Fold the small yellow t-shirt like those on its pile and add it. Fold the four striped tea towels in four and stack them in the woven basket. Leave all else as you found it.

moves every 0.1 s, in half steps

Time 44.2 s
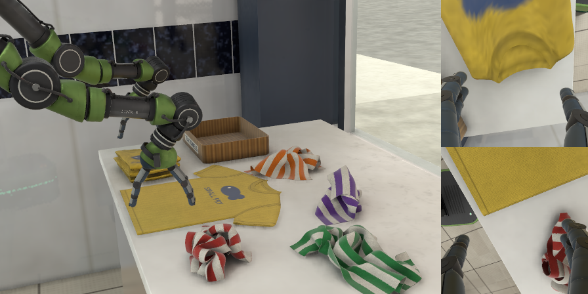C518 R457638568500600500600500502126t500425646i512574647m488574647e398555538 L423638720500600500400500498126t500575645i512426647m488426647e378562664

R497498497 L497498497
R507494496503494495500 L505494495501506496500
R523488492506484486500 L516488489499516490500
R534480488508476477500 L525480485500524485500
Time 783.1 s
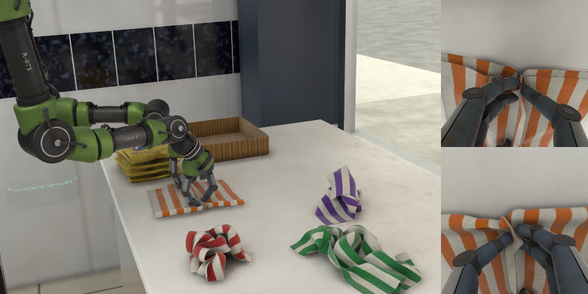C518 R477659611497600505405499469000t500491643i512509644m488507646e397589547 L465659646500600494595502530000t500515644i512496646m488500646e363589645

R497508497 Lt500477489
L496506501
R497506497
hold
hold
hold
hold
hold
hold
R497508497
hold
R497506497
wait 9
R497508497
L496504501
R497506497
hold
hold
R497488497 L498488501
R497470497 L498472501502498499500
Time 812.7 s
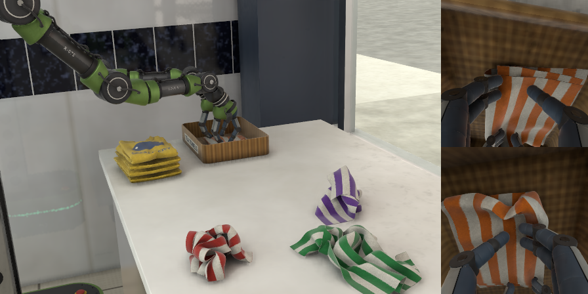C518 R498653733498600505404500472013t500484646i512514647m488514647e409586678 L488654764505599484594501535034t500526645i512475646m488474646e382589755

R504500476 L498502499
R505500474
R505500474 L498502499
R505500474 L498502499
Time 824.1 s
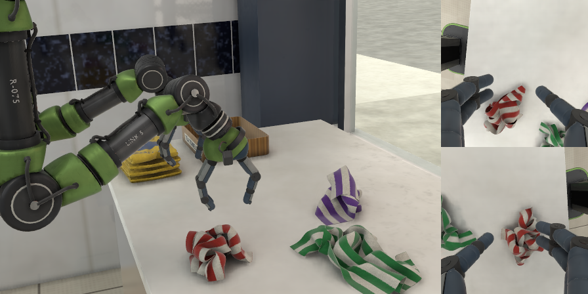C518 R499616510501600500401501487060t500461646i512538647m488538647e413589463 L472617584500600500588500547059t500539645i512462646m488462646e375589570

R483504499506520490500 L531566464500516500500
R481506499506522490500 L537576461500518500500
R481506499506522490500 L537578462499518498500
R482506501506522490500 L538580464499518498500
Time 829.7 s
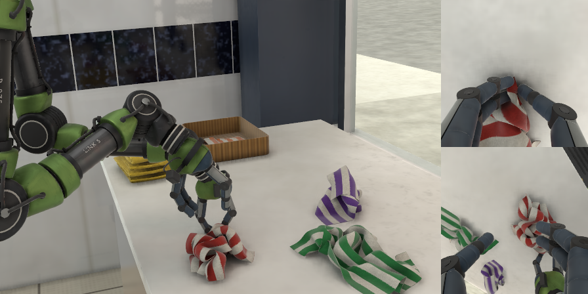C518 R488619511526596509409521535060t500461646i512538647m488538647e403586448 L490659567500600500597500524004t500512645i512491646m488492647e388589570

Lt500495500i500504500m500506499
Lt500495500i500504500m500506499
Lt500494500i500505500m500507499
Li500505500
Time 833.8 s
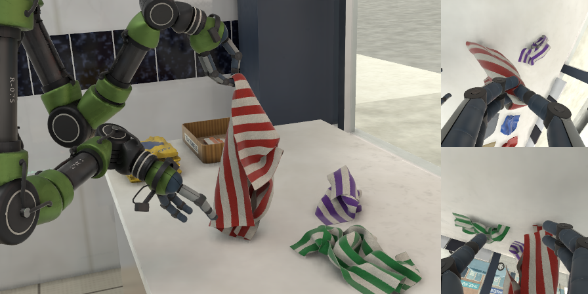C518 R481628521557579521437526573079t500452646i512548647m488548647e410586441 L503563564541590515580457543000t500507645i512497647m488497647e411584563

hold
hold
hold
hold
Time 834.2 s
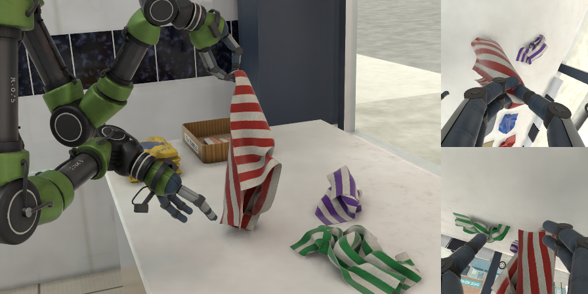C518 R481628521558579521437527573079t500452646i512548647m488548647e410586441 L504561564541590515579456543000t500507645i512497647m488497647e412584562

hold
hold
R498500501
hold
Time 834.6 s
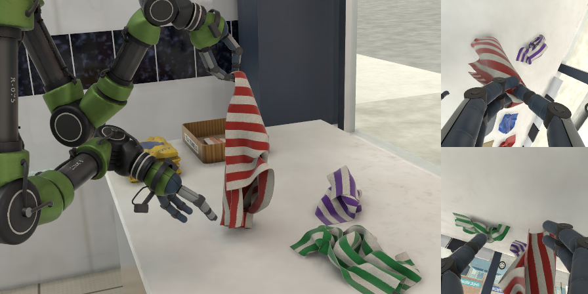C518 R481628521558579521437527573079t500452646i512548647m488548647e410586441 L504561564541590515579456543000t500507645i512497647m488497647e412584562

hold
hold
hold
hold
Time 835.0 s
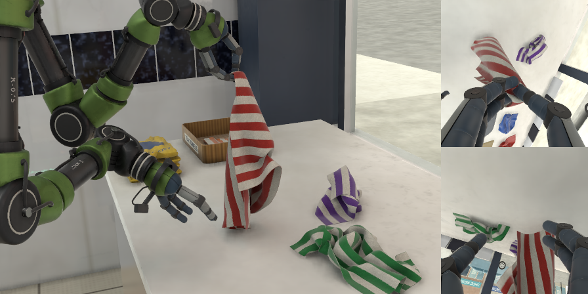C518 R481628522558579521437527573079t500452646i512548647m488548647e410586441 L504561564541590515579456543000t500507645i512497647m488497647e412584562

hold
hold
hold
R498500501
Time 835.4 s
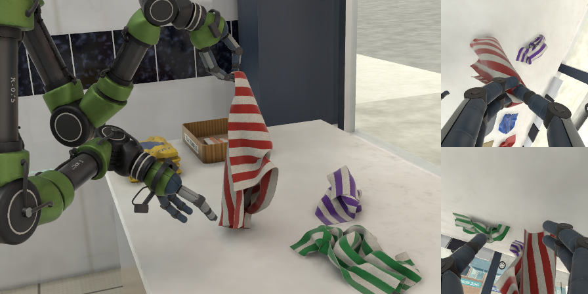C518 R481628522558579521437527573079t500452646i512548647m488548647e410586441 L504561564541590515579456543000t500507645i512497647m488497647e412584562

hold
hold
hold
hold
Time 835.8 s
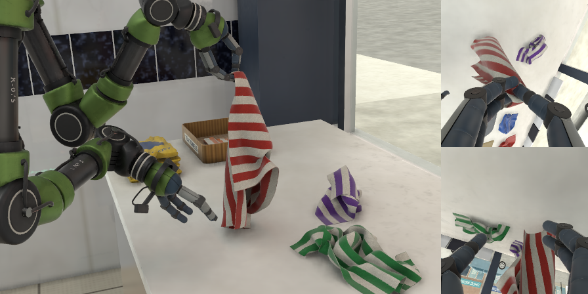C518 R481629522558579521437527573079t500452646i512548647m488548647e410586441 L504561564541590515579456543000t500507645i512497647m488497647e412584562

hold
hold
hold
hold
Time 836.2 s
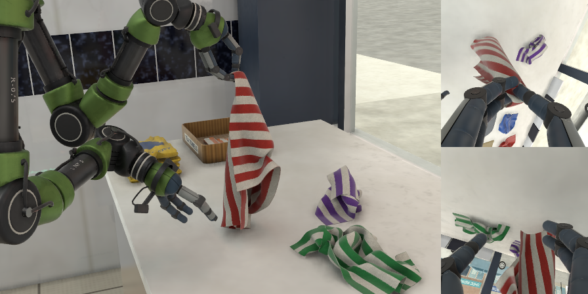C518 R481629522558579521437527573079t500452646i512548647m488548647e410586441 L504561564541590515579456543000t500507645i512497647m488497647e412584562

hold
hold
hold
hold
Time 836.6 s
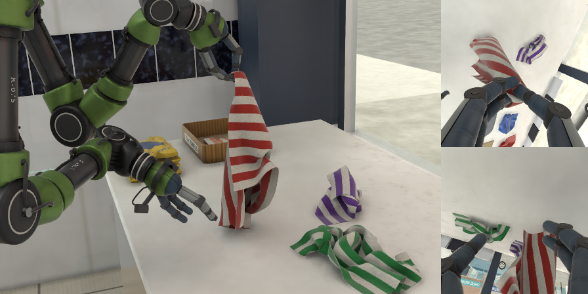C518 R481629522558579521437527573079t500452646i512548647m488548647e410586441 L504561564541590515579456543000t500507645i512497647m488497647e412584562

hold
hold
hold
hold
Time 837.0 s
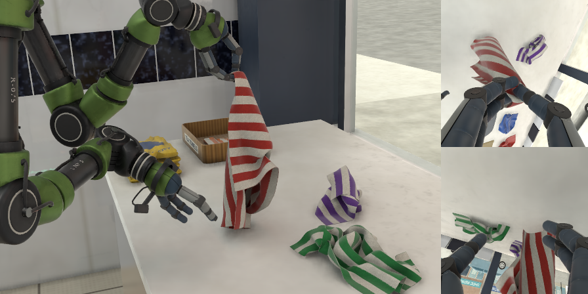C518 R481629522558579521437527573079t500452646i512548647m488548647e410586441 L504561564541590515579456543000t500507645i512497647m488497647e412584562

hold
hold
hold
hold
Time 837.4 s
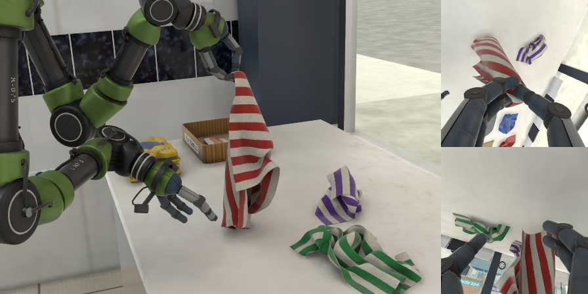C518 R481629522558579521437527573079t500452646i512548647m488548647e410586441 L504561564541590515579456543000t500507645i512497647m488497647e412584562

hold
hold
hold
hold
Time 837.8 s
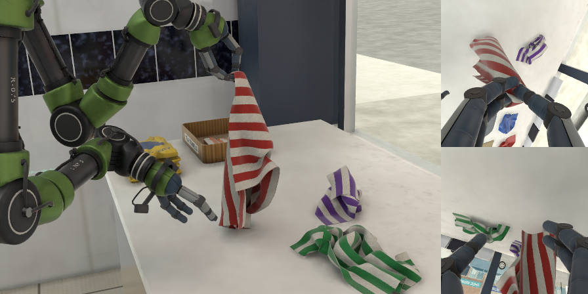C518 R481629522558579521437527573079t500452646i512548647m488548647e410586441 L504561564541590515579456543000t500507645i512497647m488497647e412584562

hold
hold
R504492501510498497500t500508500i500491500m500492500
R509486502520496496500t500511500i500488500m500488500
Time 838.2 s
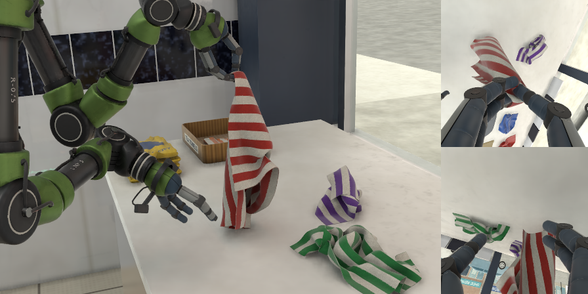C518 R481628522558579521437526573077t500453646i512546647m488547647e410586441 L504561564541590515579456543000t500507645i512497647m488497647e412584562

R515482502527492494500t500511500i500488500m500488500
R517480501531492493500t500502500i500498500m500498500
R517480501533492491500t500511498i500492499m500492499
R517480501533492491500t500502500i500499500m500498500
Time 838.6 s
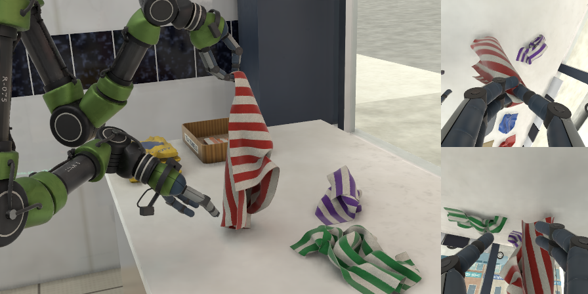C518 R484626522559572535435517574057t500462646i512537646m488537647e406584437 L504561564541590515579456543000t500507645i512497647m488497647e412584562

R517478501533490491500t500511498i500492499m500491499
R518478503533490491500t500500501i500500501m500499500
R517480501533490491500t500499500i500499500
R518480503531492491500
